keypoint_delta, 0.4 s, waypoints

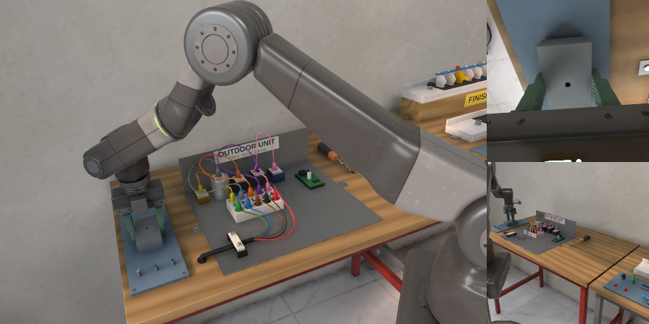R -277 523 701, 0 100 0, 96 0 29, 55. Base. Camera 1333, -4 46 89, 100 10 0

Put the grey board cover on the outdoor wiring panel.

R556415526510500502490500498
